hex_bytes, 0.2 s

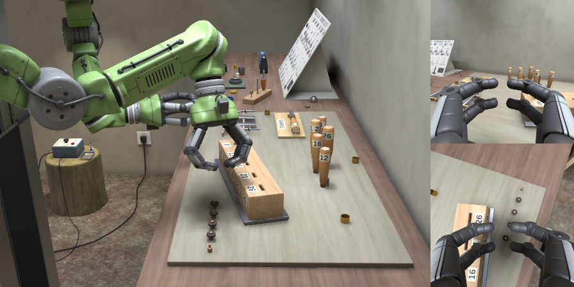R -1 426 905, 11 93 -36, -95 0 -30, 23, tips 18 -19 130, 18 19 131, -18 20 131, -18 -20 131. L -56 394 1220, 98 1 19, 19 0 -98, 13, tips 18 15 130, 18 -14 131, -18 -14 131, -18 15 131. Base. Camera 535, -1 38 93, 100 3 0

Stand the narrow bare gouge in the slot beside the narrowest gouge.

8FB8E398779382B913D17800800800800800800800800800800800800800800800800800800E4A800800800800800800800800800800800800800800800
